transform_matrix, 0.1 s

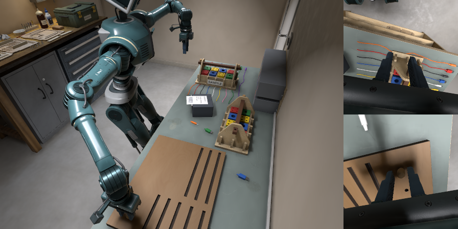R 170 -763 895, 0 0 -100, -96 28 0, 26. L 330 201 1057, 0 0 -100, 27 96 0, 30. Base. Camera 374 -1063 1599, -9 76 -65, 100 9 -3
right matrix: -0.284 -0.959 0.002 0.170 -0.959 0.284 -0.003 -0.763 0.003 -0.003 -1.000 0.895; gripper: 0.026
left matrix: -0.964 0.268 0.005 0.330 0.268 0.964 -0.003 0.201 -0.006 -0.002 -1.000 1.057; gripper: 0.030
base: 0.000 0.000 0.000

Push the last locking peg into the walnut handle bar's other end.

right matrix: -0.284 -0.959 0.003 0.170 -0.959 0.284 -0.005 -0.763 0.003 -0.005 -1.000 0.886
left matrix: -0.964 0.267 0.005 0.330 0.267 0.964 -0.003 0.201 -0.006 -0.002 -1.000 1.057
